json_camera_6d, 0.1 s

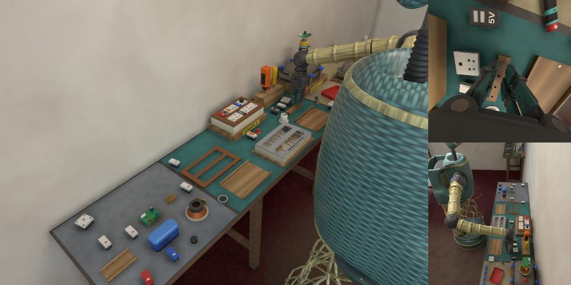R 451 -234 1710, 6 79 62, 73 39 -56, 18. Camera 933, -6 -79 -61
{"arm": {"position": [0.451, -0.234, 1.710], "rotation": [0.681, -0.481, 0.552, 0.730, 0.388, -0.563], "gripper": 0.018}}

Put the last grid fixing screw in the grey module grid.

{"arm": {"position": [0.451, -0.232, 1.710], "rotation": [0.680, -0.480, 0.554, 0.731, 0.386, -0.563], "gripper": 0.018}}
